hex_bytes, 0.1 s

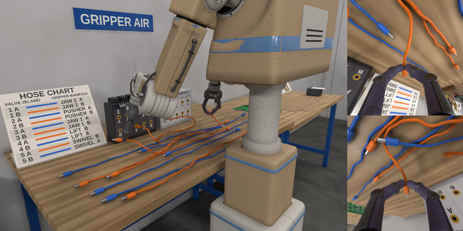R 190 332 1249, -6 94 34, -100 -5 -4, 3, tips 0 -8 146, 0 11 146. L -202 331 895, -37 93 0, -3 -1 -100, 1, tips 0 8 148, 0 -10 148. Base. Camera 416, -1 27 96, 100 3 0

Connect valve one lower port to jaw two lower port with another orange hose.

81B8EC7F17718176DAFFF8008008008008008007FA77E7F487480C934FEE8007F17F28008137F3800800800
